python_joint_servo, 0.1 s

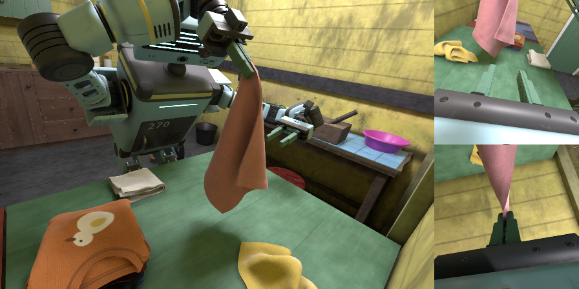R joints 155 28 -76 93 75 -92 -120, 600 -104 1172, 76 8 -64, -9 100 1, 3. L joints 104 48 -56 93 137 -61 -60, 564 122 967, 0 -97 -26, -100 1 0, 40. Torso joints 271. Base. Camera 888 -439 1203, -66 63 -41, 65 75 12
right.servo_j([2.709, 0.480, -1.323, 1.631, 1.302, -1.597, -2.089])
right.gripper.move(0.003)
left.servo_j([1.811, 0.842, -0.979, 1.625, 2.389, -1.057, -1.040])
left.gripper.move(0.040)
torso.move(0.271)
base.move(0.000, 0.000, 0.000)

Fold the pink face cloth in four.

right.gripper.move(0.005)
